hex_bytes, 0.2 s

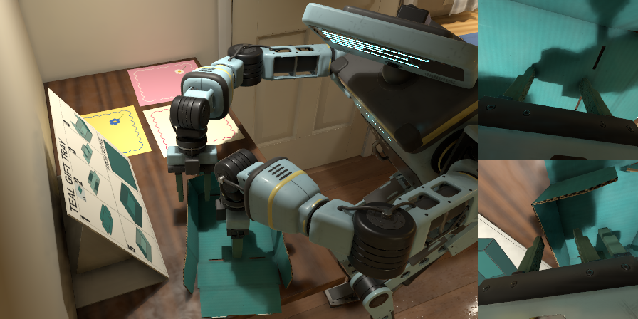R -92 760 756, 1 97 -26, 100 0 8, 51. L 9 809 669, 0 100 0, 7 0 -100, 76. Base. Camera 823, 1 65 76, 100 -2 0

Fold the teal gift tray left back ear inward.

8157FD8448008008008A38008008008008008004EB800800800
